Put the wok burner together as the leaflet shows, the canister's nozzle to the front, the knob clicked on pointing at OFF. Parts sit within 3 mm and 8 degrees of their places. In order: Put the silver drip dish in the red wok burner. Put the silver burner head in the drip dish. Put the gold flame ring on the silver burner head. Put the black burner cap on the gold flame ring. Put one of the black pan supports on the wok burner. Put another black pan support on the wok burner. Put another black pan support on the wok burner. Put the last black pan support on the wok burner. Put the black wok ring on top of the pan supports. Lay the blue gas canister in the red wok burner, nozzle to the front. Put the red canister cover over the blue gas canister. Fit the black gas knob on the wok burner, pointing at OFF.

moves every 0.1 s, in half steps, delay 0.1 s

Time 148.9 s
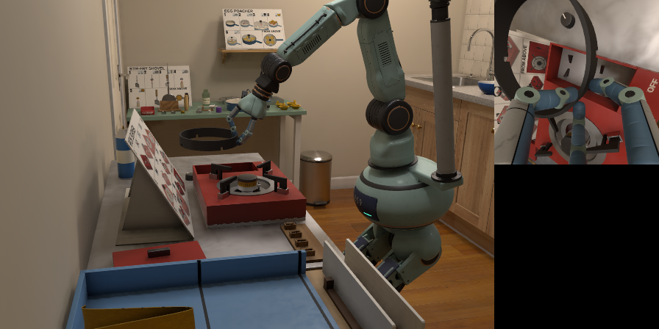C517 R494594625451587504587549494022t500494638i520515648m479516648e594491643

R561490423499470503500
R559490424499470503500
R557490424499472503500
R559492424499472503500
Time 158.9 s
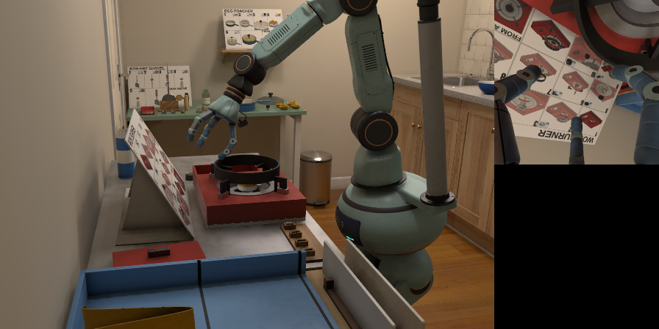C517 R471590583449581470526481405098t500443646i550528647m450529647e574490598

R466502557459550490500
R466502557455550490500
R466502557453546492500
R464502558451544493500
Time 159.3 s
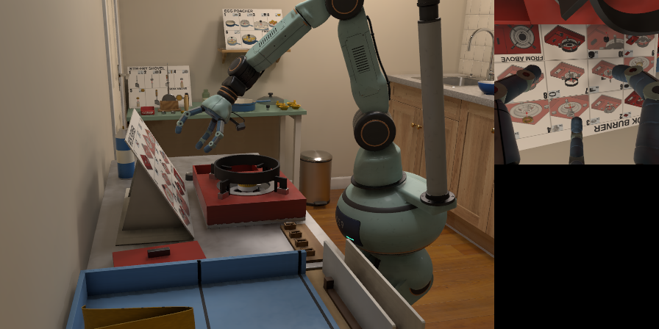C517 R463590595443575465487450414098t500443646i550528647m450529647e566492600

R463502560451544491500
R463504560449544491500
R464504562448544494500
R462502565448540494500
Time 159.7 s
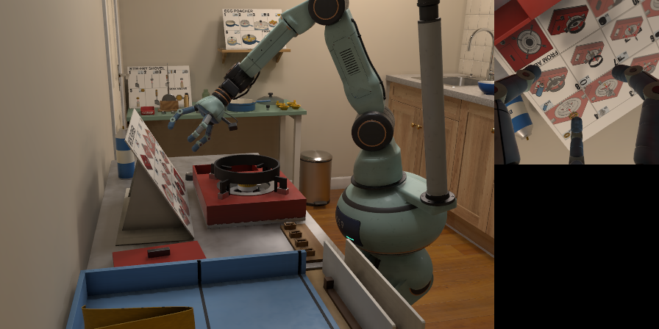C517 R454590608436565459458425448099t500443646i550528647m450529647e557496606

R460502566447540492500
R459504568447538492500
R458504571446536495500
R455504574444536495500
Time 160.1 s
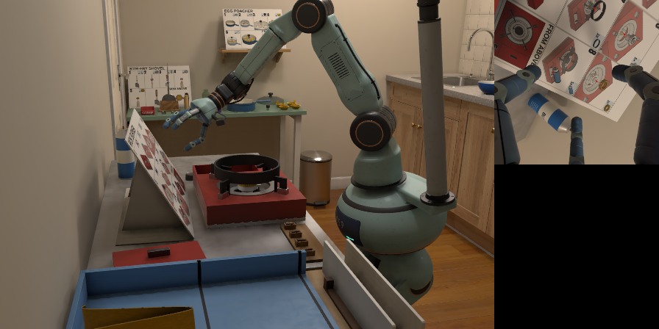C517 R445590622427552456444417496099t500443646i550528647m450529647e547502615

R453504576442536496500
R452504579442534498500
R451508581443532500500
R455524576441530500500
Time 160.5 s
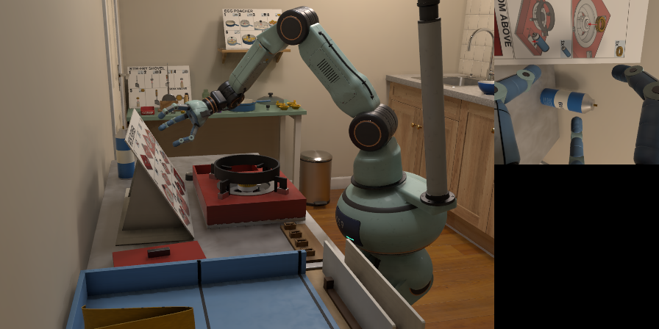C517 R434590639417537457445429545099t500443646i550528647m450529647e538511626

R462542563439528501500
R467560555436526504500
R472576543436522504500
R475586533438516503500
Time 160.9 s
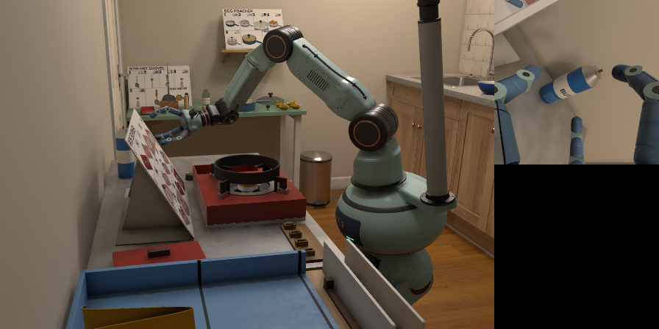C517 R425598654409518462458461582099t500443646i550529647m450529647e528525637

R475584525443514506500
R473562515459510505500
R475534502480504502500
R484514497492502501500
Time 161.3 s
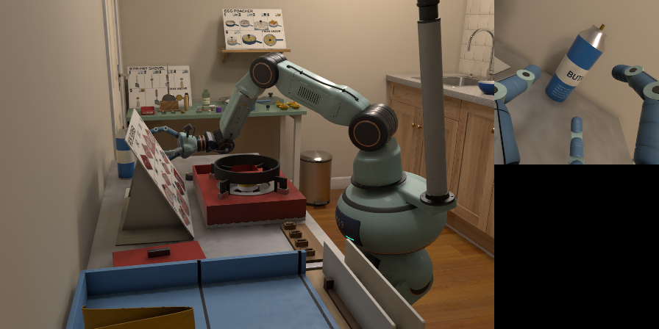C517 R419614660406502467467496594099t500443646i550529647m450529647e519545645

hold
R499502498
hold
R500500500
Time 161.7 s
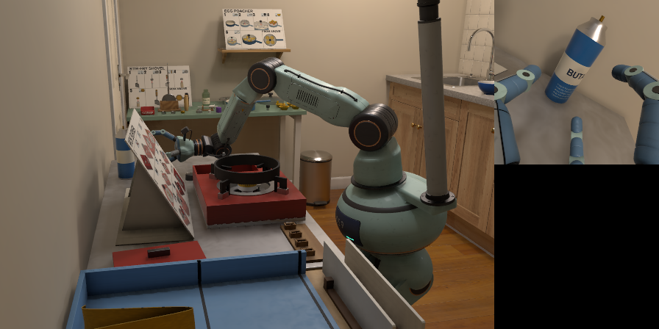C517 R417616659405500468468500595099t500443646i550529647m450529647e517548644

hold
hold
hold
R484500497
R467500494
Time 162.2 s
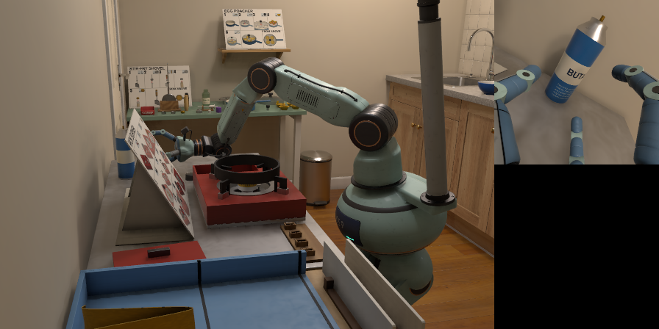C517 R417616659405500468468500595099t500443646i550529647m450529647e517548644

R455502490
R451500486
R451498486
R456500487
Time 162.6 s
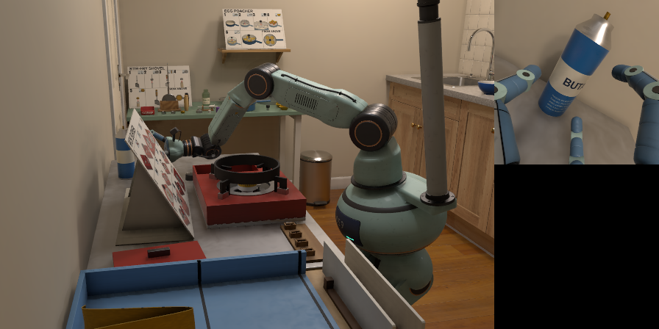C517 R406616657405500467467500595099t500443646i550529647m450529647e515552642

R458500486
R467502490
R481500494
hold
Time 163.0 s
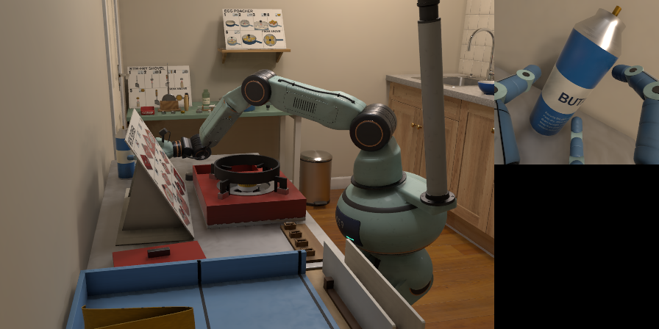C517 R398616654405500468468500595099t500443646i550529647m450529647e512557641

hold
hold
Rt500512500i491495500m509495500
Rt500515501i488493500m513493500
Rt500510503i488493500m512493500
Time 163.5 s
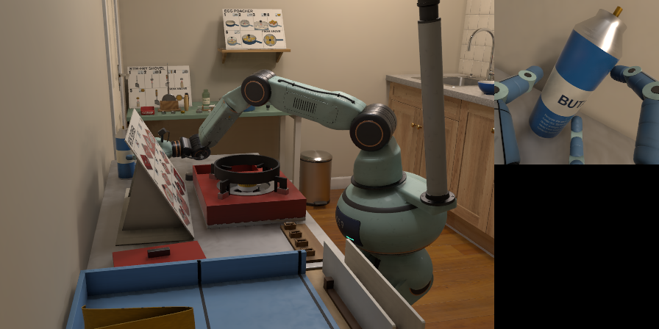C517 R398616654405500468468500595088t500449647i546526647m454526647e512558640

Rt500518498
Rt500523494i491494499m506495499
Ri490493499m508493499
Ri491489499m509489498
